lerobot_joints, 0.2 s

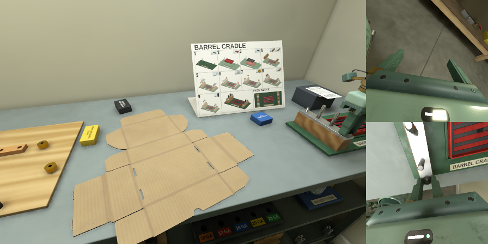R joints 138 77 -116 72 -127 121 -48, 488 -599 934, 0 0 -100, 1 -100 0, 21. L joints -1 26 -47 36 78 -77 45, -113 357 383, -86 -8 -51, -27 91 31, 110. Torso joints 184. Base. Head -14 34. Camera 224 -22 1234, 80 -20 -56, -25 -97 0
{"right_j1.pos": 138.4, "right_j2.pos": 76.7, "right_j3.pos": -116.0, "right_j4.pos": 72.0, "right_j5.pos": -126.5, "right_j6.pos": 120.8, "right_j7.pos": -47.9, "right_grip.pos": 19, "left_j1.pos": -1.3, "left_j2.pos": 26.0, "left_j3.pos": -46.8, "left_j4.pos": 35.8, "left_j5.pos": 78.1, "left_j6.pos": -77.4, "left_j7.pos": 45.3, "left_grip.pos": 100, "t1.pos": 184.4, "forward.pos": 0.0, "left.pos": 0.0, "turn_left.pos": 0.0, "pan.pos": -14.2, "tilt.pos": 34.3}

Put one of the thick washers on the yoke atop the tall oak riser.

{"right_j1.pos": 137.5, "right_j2.pos": 76.9, "right_j3.pos": -115.8, "right_j4.pos": 72.2, "right_j5.pos": -126.0, "right_j6.pos": 119.8, "right_j7.pos": -47.3, "right_grip.pos": 0, "left_j1.pos": -1.3, "left_j2.pos": 25.9, "left_j3.pos": -46.8, "left_j4.pos": 35.8, "left_j5.pos": 78.1, "left_j6.pos": -77.4, "left_j7.pos": 45.3, "left_grip.pos": 100, "t1.pos": 184.4, "forward.pos": 0.0, "left.pos": 0.1, "turn_left.pos": 0.0, "pan.pos": -14.2, "tilt.pos": 34.3}
